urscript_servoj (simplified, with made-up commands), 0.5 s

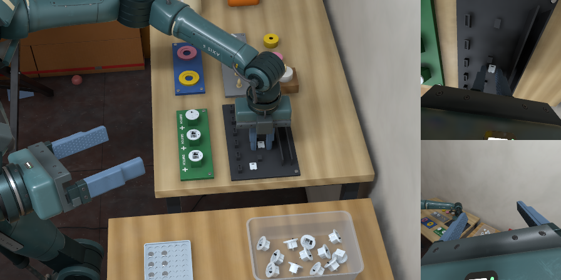R joints 56 74 -11 140 -104 50 15, 401 -185 1280, 81 58 -7, 56 -74 37, 110. L joints 76 32 -88 61 -98 80 128, 579 247 820, -1 0 -100, 99 13 -1, 22. Torso joints 374. Base. Camera 592 -748 1946, -8 66 -75, 100 9 -3
right: servoj([0.9690, 1.2898, -0.1934, 2.4417, -1.8176, 0.8803, 0.2540])
right: rq_move(0)
left: servoj([1.3296, 0.5593, -1.5336, 1.0733, -1.7063, 1.4025, 2.2275])
left: rq_move(205)
set_torso([0.374])
set_base([0.000, 0.000, 0.0000])

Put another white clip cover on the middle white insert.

left: servoj([1.3768, 0.5177, -1.5891, 1.0775, -1.7753, 1.4820, 2.2780])
set_base([0.000, 0.000, -0.0002])
